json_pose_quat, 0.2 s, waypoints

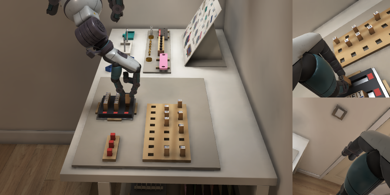R 668 -182 523, 0 0 -100, 100 0 0, 119, tips 21 -14 152, 30 130 154, 6 130 155. L 626 316 83, 0 2 -100, -97 -26 -1, 2, tips 21 -42 153, 24 -72 155, 9 -55 79. Camera 984 -1036 768, -19 87 -45, 98 21 -1
{"right": {"position": [0.668, -0.182, 0.523], "rotation": [0.000, 0.707, 0.707, 0.001], "gripper": 0.119, "thumb": [0.021, -0.014, 0.152], "index": [0.030, 0.130, 0.154], "middle": [0.006, 0.130, 0.155]}, "left": {"position": [0.626, 0.316, 0.083], "rotation": [0.008, -0.794, 0.608, 0.004], "gripper": 0.002, "thumb": [0.021, -0.042, 0.153], "index": [0.024, -0.072, 0.155], "middle": [0.009, -0.055, 0.079]}}

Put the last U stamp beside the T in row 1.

{"right": {"position": [0.669, -0.182, 0.522], "rotation": [0.000, 0.707, 0.707, 0.000]}, "left": {"position": [0.625, 0.316, 0.077], "rotation": [0.008, -0.794, 0.608, 0.006], "gripper": 0.000, "thumb": [0.022, -0.050, 0.150], "index": [0.025, -0.064, 0.152], "middle": [0.009, -0.056, 0.079]}}
